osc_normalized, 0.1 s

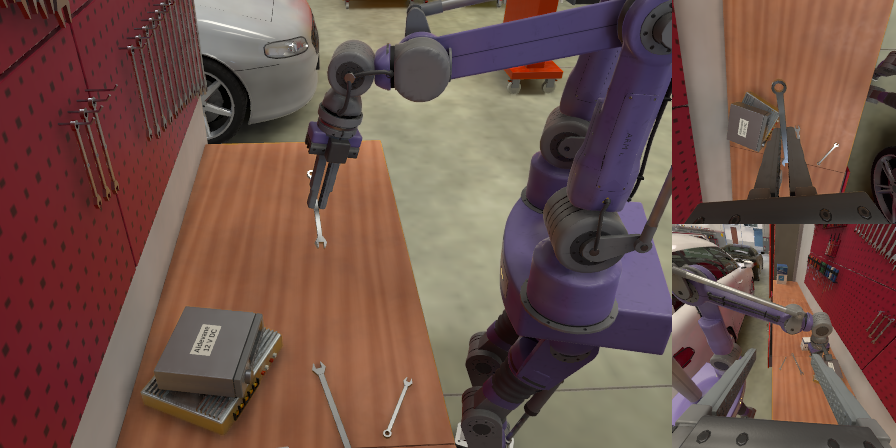R 292 -17 625, -18 88 -44, 98 20 1, 80. L 424 255 302, 22 8 -97, -85 -46 -23, 8. Camera 183 1024 833, 21 -78 -58, -97 -26 0

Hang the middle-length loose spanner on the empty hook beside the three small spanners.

[0.000, 0.000, 0.000, 0.000, 0.000, 0.000, -1.00, 0.036, 0.033, 0.110, -0.040, -0.025, 0.096, 0.99]
